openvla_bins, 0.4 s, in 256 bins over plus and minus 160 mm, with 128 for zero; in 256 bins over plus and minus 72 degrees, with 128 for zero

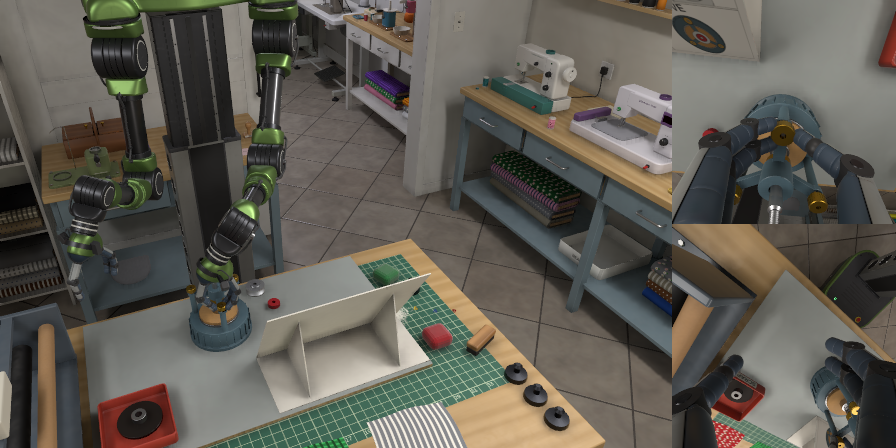R -609 147 1414, 0 83 56, 38 -52 77, 90, tips 0 -54 146, 12 53 146, -12 53 147. L -299 209 1448, 2 83 55, -91 24 -34, 15, tips 0 17 144, 12 -16 146, -12 -13 145. Base. Camera 1971, 0 -83 -55

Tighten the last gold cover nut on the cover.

128 128 128 128 128 128 182 128 128 128 128 128 128 128 128 128 128 128 128 128 179 162 1 128 127 127 128 131 127 128 127 129 128 128 128
